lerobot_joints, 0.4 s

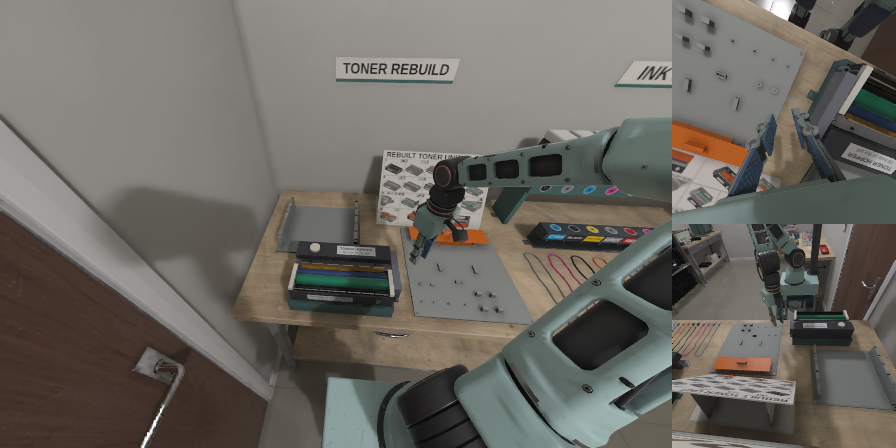R joints 65 36 68 118 -41 55 -13, 434 -77 1020, -1 1 -100, -62 79 1, 30. Torso joints 421. Base. Camera 2 141 1560, 71 6 -70, 8 -100 0
{"j1.pos": 64.6, "j2.pos": 35.9, "j3.pos": 67.6, "j4.pos": 117.5, "j5.pos": -40.6, "j6.pos": 55.4, "j7.pos": -13.4, "grip.pos": 22, "t1.pos": 420.6, "forward.pos": 0.0, "left.pos": 0.0, "turn_left.pos": 0.0}

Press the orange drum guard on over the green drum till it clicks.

{"j1.pos": 60.3, "j2.pos": 49.3, "j3.pos": 63.8, "j4.pos": 100.7, "j5.pos": -49.2, "j6.pos": 63.4, "j7.pos": -36.8, "grip.pos": 22, "t1.pos": 420.1, "forward.pos": -0.1, "left.pos": 0.0, "turn_left.pos": 0.0}
